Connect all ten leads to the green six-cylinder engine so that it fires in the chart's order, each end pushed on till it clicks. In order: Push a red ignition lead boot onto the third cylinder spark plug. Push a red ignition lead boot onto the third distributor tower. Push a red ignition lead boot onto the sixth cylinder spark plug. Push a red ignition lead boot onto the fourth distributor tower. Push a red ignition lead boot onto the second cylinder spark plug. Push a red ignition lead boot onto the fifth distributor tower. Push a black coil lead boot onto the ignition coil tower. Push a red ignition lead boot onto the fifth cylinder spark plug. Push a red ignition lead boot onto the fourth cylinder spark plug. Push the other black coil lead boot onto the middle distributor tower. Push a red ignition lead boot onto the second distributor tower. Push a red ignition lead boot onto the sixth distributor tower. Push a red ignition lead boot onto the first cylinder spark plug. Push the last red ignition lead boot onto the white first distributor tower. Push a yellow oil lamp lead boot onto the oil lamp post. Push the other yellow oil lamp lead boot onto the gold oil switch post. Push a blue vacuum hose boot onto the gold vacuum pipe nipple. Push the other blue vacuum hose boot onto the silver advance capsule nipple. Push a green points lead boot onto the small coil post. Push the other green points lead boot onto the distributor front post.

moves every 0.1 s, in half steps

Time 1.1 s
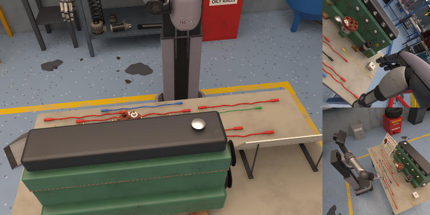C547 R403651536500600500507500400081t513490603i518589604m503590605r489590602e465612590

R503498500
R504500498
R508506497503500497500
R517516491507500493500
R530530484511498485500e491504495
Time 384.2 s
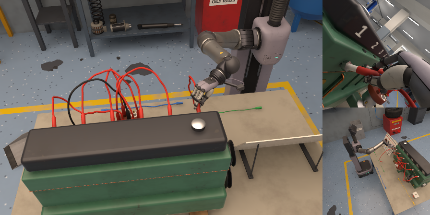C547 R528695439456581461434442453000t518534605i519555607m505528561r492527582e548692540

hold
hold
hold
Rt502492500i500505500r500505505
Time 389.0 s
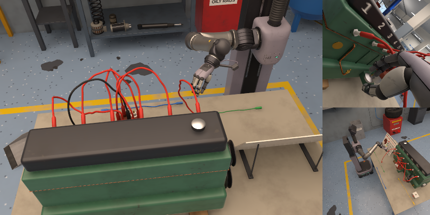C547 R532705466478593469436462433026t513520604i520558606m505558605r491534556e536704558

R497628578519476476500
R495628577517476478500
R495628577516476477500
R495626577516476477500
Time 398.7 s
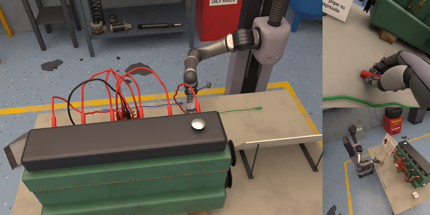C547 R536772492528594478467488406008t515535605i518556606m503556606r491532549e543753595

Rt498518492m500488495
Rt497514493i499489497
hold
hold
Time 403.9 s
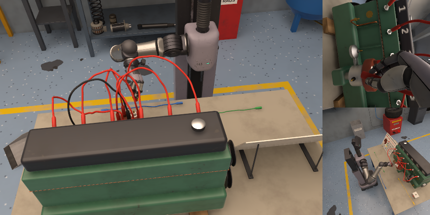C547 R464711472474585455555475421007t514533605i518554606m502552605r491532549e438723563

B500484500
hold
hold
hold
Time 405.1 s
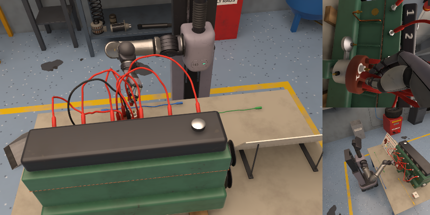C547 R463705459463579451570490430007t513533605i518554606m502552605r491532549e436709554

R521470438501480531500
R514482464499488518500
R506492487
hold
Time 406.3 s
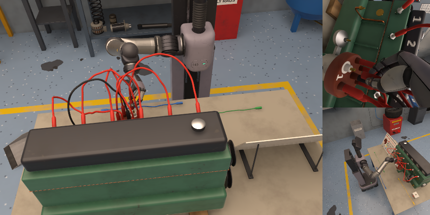C547 R466702452457573448577500436007t513533605i518553606m502552605r491532549e439701548

hold
R504504501513500498500
R507508501524500497500
R508512500525500496500
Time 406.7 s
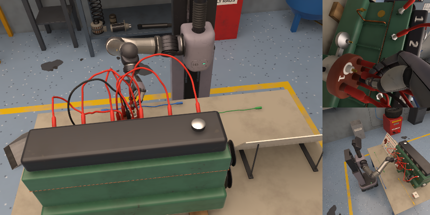C547 R466703452457577453577504436007t513533605i518553606m502552605r491532549e440700547

R506512500521502498500
R503514500
R501514501
R503514500
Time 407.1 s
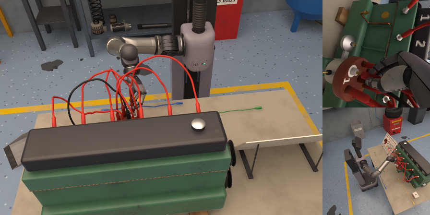C547 R466705452458581458577507436007t513533605i518553606m502552605r491532549e441698545

R503516500
R503516500
R501516501
R501514501
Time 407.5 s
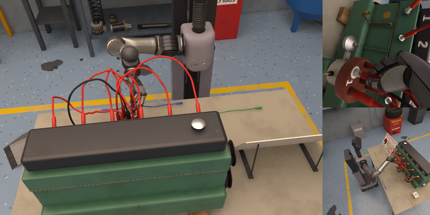C547 R466707452458580458577507436007t512533605i518553606m502552605r491532549e441699545

hold
hold
hold
Rt501505498i502496498m503498499r500502507
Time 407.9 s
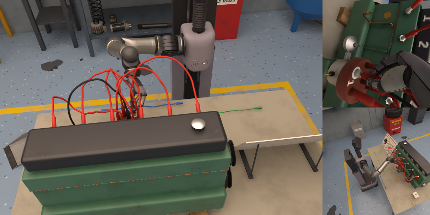C547 R466707452458580458577507436007t512533605i518553606m502553605r491532549e440699546

Rt502516493i501490496m503494497r500502505
Rt504527487i500485494m502488494r500503502
R500506500t505530484i498483494m501485493r500501498
hold
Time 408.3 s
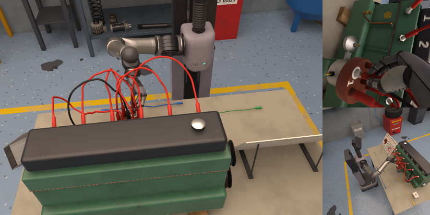C547 R467707452458580458577507436006t512533604i520550605m504554605r491534551e440699546

Ri497486494r500500498
R500508500r500501498
R500512500
R500518500
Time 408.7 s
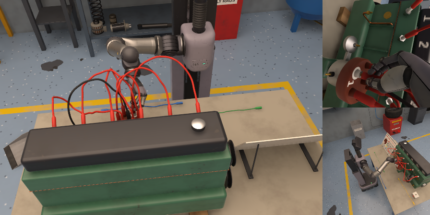C547 R467708452458580458577507436006t512533604i520549605m505554605r491535549e440699546

R499524499r500501498
R499530499
R497534497
R496538496
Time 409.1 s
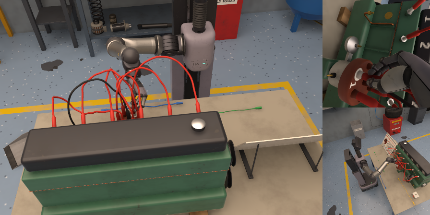C547 R467709452458580457577506436006t511533604i520549604m505553605r491536547e440700546

hold
hold
hold
R497522494
R497514497
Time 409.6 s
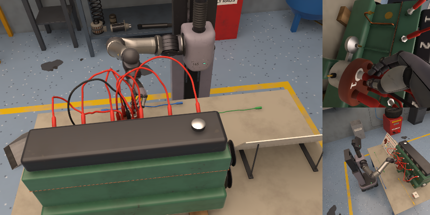C547 R467709452458579456577506436006t510533604i520549604m505553604r491536547e440701546

R497506497
R497500497
R499494499
R499488499
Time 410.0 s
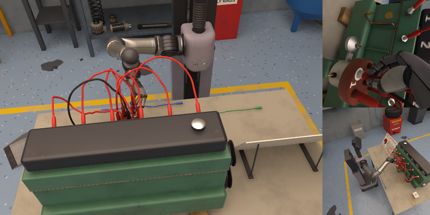C547 R467709452458580458577507436006t511533604i520549604m505553605r491536547e440700546

R500488500
R500488500
hold
hold
hold
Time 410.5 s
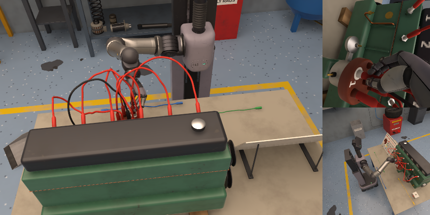C547 R466709452458581459577508436006t512533604i520549605m506553605r491536547e440699546

R501490501497500500500t504526486i497488495m499487494
Rt502512494i499497498m499494497r500499503
Rt500493500i500506501m500502500r500499504
Rt500487500i500509500m500505500r500497506
Rt500485500i500509501m500505500r500498507
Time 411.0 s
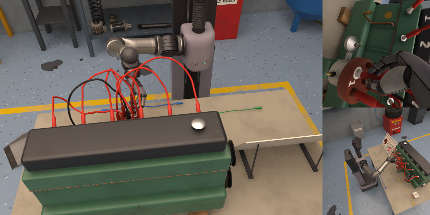C547 R466708452458580458577507436014t513528604i520554605m505556605r491534551e440699546

Rt500490500i499506500m500504500r500499506
Rt500497500i499502500m500501500r500501505
hold
Ri500499500
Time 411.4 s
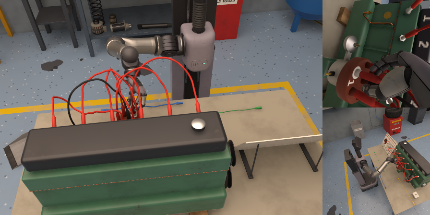C547 R466707452458580458577507436027t513519604i520559605m505559605r492533557e440699546

Rr500501501
hold
R504500501r500501500
R509496508
R516490515r500501499
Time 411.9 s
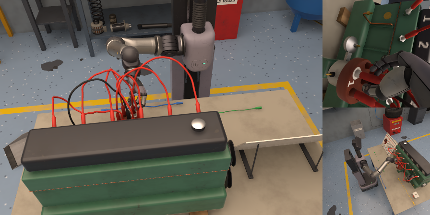C547 R467707453458580458577507436026t513520604i520559605m505559605r492534557e440699546

R525486526501500499500r500500499
R536486535501502496500
R546500542504506490500r500499499
R553526543505510480500
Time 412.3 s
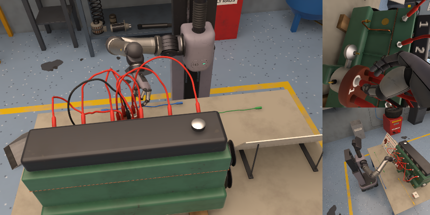C547 R471706457459581459576506436026t513520604i520559605m505559605r492534556e440699547

R558552537507516471500
R561576531510520463500
R562592527511524458500
R563600525514526455500
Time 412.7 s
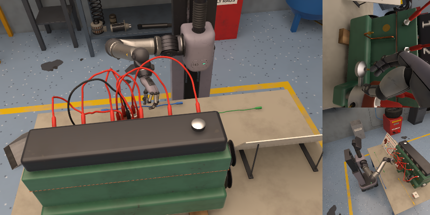C547 R482718463472590467568495427026t513520604i520559605m505559605r492534556e438704549

R563602525514528455500
R563602525515528457500
R563602525515528457500
R563602525518528457500
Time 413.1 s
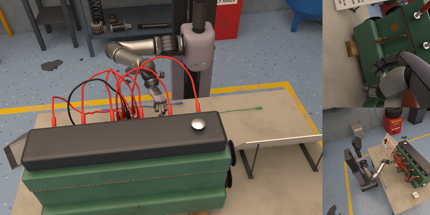C547 R492734466489597477554486417026t513520604i520559605m505559605r492534556e436709551

R563602525519528458500
R563604525521528459500
R563604525522530461500
R563604525522530461500
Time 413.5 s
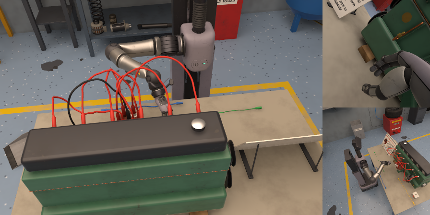C547 R502750470508599488537485408026t513520604i520559605m505559605r492534556e436712551

R555586523520524467500
R538556515513516477500
hold
hold
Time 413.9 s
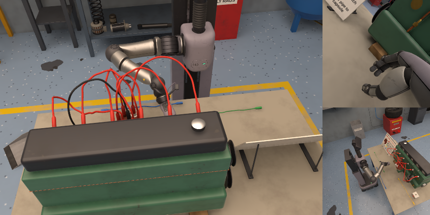C547 R508759473520598493527488405026t513520604i520559605m505559605r492534556e437712548

hold
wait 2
Rt500499501i500502501
Rt500493502i499509502m500493497
Rt500482502i497519502m499480481
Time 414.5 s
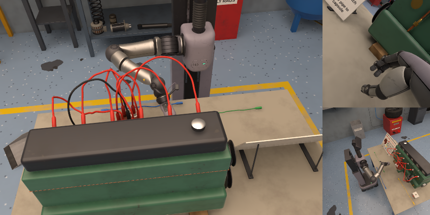C547 R508760473520598493527488405031t513516606i519564607m505555603r492534556e437712548

Rt500475499i495523499m499480468
Rt500477497i494521496m500487467
Ri498513497m501496476
Ri497506498m501499489
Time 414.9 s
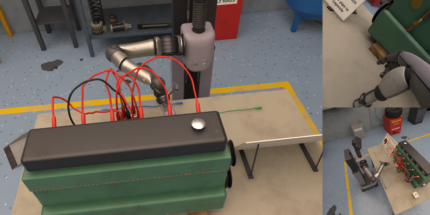C547 R508760473520598493527488405059t512491604i514588604m505537566r492534556e437712548

Rm500499495
Rm500500498
hold
B500496500
B500488500
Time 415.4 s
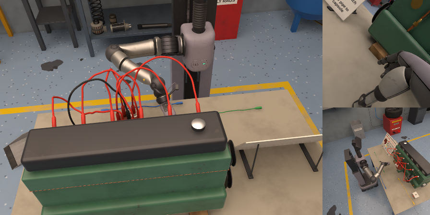C547 R508759473520598493527488405061t512490603i512589604m505537563r492534556e437712548

B500477500
B500466500
B500455500
B500446500
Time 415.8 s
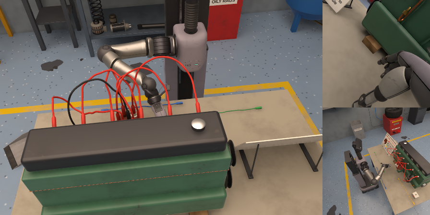C547 R498759472520598493527488405061t512490603i512589604m505537563r492534556e424712547

B501439500
B501434500
B501431500
B500429500
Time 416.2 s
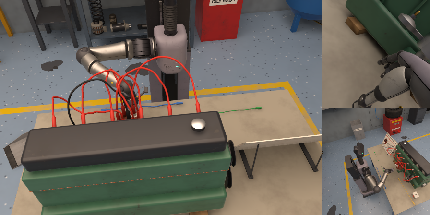C547 R469760469520598493527488404061t512490603i512589604m505537563r492534556e398712544

B500430500
B500432500
B500436500
B500442500
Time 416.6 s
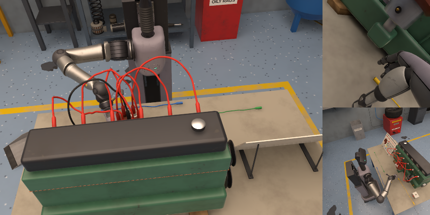C547 R444760467520598493527488404061t512490603i512589604m505537563r492534556e370712542

B500450500
B500459500
B500469500
B500480500
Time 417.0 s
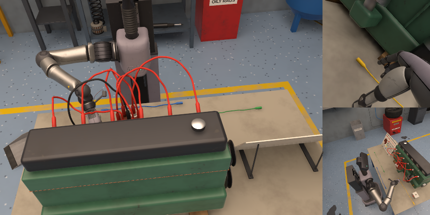C547 R423760465520598493527488405061t512490603i512589604m505537563r492534556e352712540

hold
hold
hold
hold
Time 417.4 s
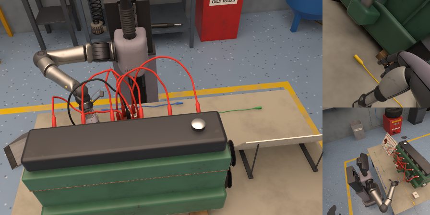C547 R421759465520598493527488405061t512490603i512589604m505537563r492534556e350712540

hold
hold
hold
R517518469509508490500t500504501i500493501
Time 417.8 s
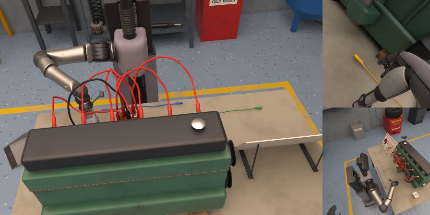C547 R421760465520598493527488404060t512490603i512589604m505537563r492534556e350712540

R528538439518516481500t500509500i500486495
R541556410526524472500t500512495i500485489
R544560405527526470500t500513489i501488487
R535544429519520476500t500512487i501491491
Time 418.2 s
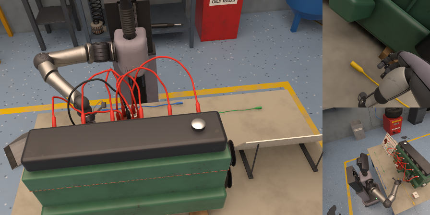C547 R427767453533594503515498401036t513505597i513570593m505537563r492534556e356706527

R522524458511512485500t500511491i501490497
Rt501511495i501490499
Rt501510498i500495500
Rt500502499i500499499
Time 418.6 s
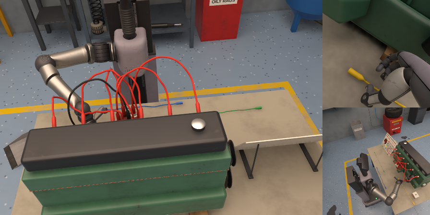C547 R429769449537593505512500401019t514517590i514560591m505537563r492534556e360705522

R501500501t500502499i500498499m500500498r500500498
Rt501500500i500499500m500500499r500501500
Rt501502500r500500501
Rt500500501i500499500r500500501
R500500503t500503499i501496499m500500499r500500499
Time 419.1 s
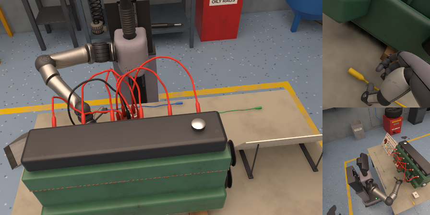C547 R429770449537593504512500401017t514518591i514559591m505537562r492534556e360705522

Rt500501500i500499500m500500501r500500499
Rt500504499i500497499m500500499r500500499
Rt500500501i500502501m500500501r500500501
Ri500502501
hold
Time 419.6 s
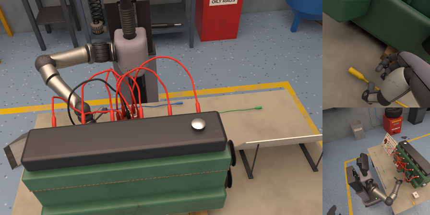C547 R428770449537593504512500401015t514520591i514559592m505537562r492534556e360705522

hold
R517508502t500502499i500498499
R531518501t500505498i500495498m500500498r500500498
R541528502t500502499i500499499m500499500r500500499
R541528502t500503499i500497499m500500499r500500498
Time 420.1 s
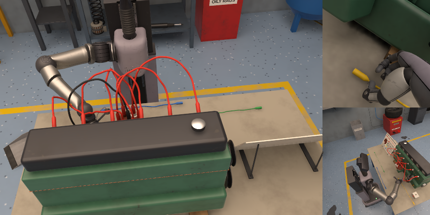C547 R432772449537593504511500401011t514523590i515556590m505537561r492534554e362705519

R530526503499500501500t500499501i500501501m500500501r500500501
R520522502
R509520502m500500501
R504518501
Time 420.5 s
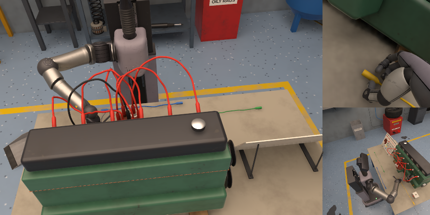C547 R435776449536593504512500401012t514522590i515557591m505537562r492534555e364706516

hold
hold
R501502501
hold
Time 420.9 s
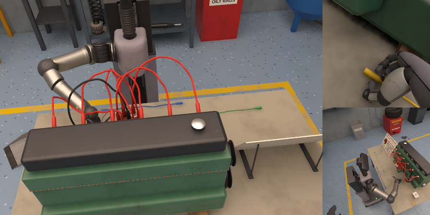C547 R435777450537593504512500401012t514522590i515557591m505537562r492534555e364707516

Rt500499500
hold
Rt500504500i500496500
hold
Ri500496501
Ri500495500
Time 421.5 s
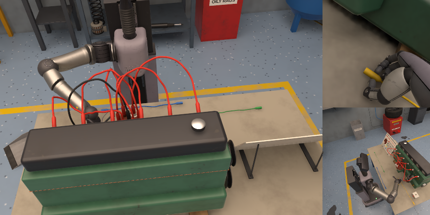C547 R435777450537593504512500401007t515525590i515553591m505536562r492534555e364707516

Rt500502500
Ri501495500
Rt500502500i501495500
Rt500503500i500497500
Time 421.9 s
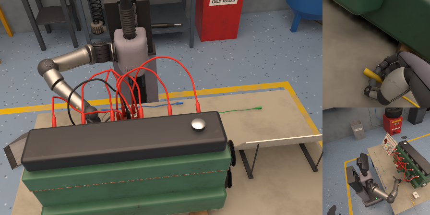C547 R435777450537593504512500401003t515527590i516548592m505537562r492534555e364707516

Rt500500499i500499499
Rt500502499i500498498m500500498r500500497
Rm500500497
Rt500503499i500497499
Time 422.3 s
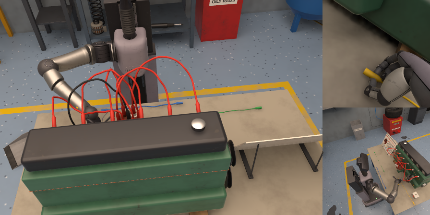C547 R435778450537593504512500401003t515527590i515548591m505537560r492534553e364707516

Rt500504499m500500497r500500498
Rt500503499m500500497r500500498
Rr500500498
Rt500504499i500496499m500500497r500500498
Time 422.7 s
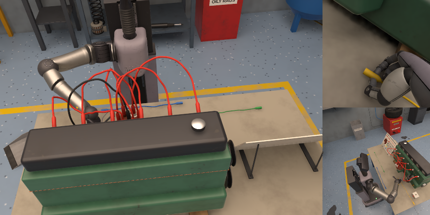C547 R435777450536593504511500401002t515527590i515548591m505537557r492534551e364707516

Rr500501498
Ri501496499
R500494500
R501486501
